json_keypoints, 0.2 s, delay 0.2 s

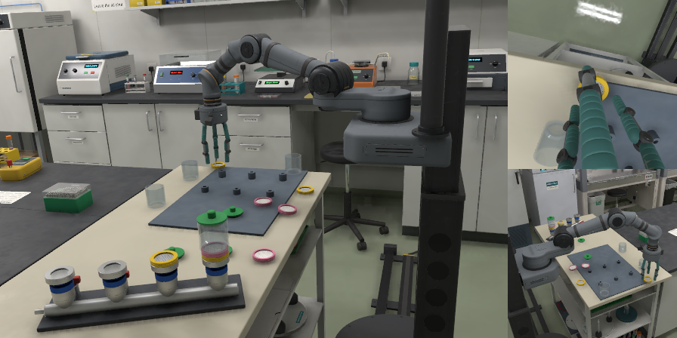R 673 -178 44, 0 1 -100, -57 -82 -1, 66. Base. Camera -39 1424 564, 32 -90 -31, -95 -32 -6
{"arm": {"points": [672.8, -178.4, 164.3, 697.7, -142.3, 44.6, 648.6, -213.0, 44.0]}, "base": [0.0, 0.0, 0.000]}

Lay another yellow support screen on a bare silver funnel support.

{"arm": {"points": [671.3, -176.9, 155.1, 696.4, -140.9, 35.4, 647.3, -211.6, 34.8]}, "base": [0.0, 0.1, 0.000]}
